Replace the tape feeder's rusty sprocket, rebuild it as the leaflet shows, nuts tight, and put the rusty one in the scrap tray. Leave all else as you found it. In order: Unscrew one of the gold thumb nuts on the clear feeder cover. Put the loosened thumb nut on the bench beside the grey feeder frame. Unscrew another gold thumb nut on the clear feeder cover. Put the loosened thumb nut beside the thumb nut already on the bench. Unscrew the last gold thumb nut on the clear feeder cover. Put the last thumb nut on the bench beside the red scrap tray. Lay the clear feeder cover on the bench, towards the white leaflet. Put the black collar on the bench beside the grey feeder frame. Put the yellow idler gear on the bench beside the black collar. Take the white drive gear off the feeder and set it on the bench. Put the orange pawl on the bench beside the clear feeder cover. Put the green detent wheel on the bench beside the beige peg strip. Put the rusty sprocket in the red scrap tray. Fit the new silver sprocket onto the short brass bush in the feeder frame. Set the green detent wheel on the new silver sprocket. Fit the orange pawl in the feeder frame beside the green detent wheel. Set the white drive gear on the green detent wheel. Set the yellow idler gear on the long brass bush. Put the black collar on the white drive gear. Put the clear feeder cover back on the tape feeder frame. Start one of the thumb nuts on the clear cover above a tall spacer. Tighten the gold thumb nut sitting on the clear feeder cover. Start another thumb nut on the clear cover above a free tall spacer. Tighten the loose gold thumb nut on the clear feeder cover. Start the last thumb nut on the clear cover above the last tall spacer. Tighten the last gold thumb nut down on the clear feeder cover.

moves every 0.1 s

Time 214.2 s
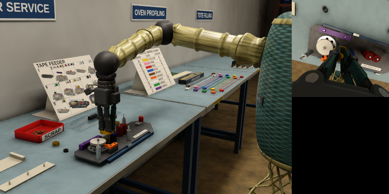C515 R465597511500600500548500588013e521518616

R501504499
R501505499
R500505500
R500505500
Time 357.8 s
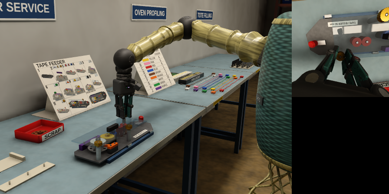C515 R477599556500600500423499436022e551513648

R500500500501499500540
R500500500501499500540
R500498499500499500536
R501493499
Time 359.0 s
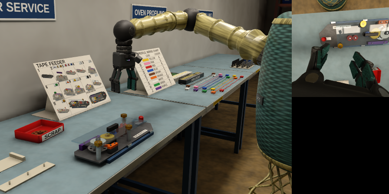C515 R477569556499600500424499435070e556502648

R500482500
R500492499
Re499502500
hold
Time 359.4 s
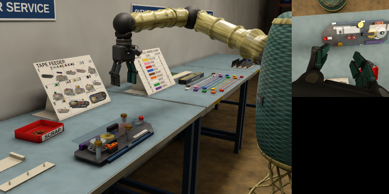C515 R477564556500600500424500435070e556500648

R500500500
hold
hold
hold
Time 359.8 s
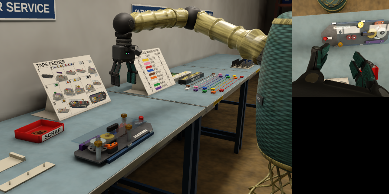C515 R477564556500600500424500435070e556501648

hold
hold
hold
hold
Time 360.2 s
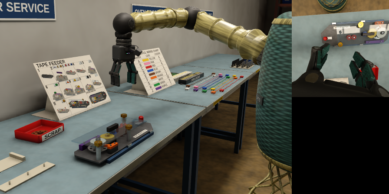C515 R477564556500600500424500435070e556501648

done
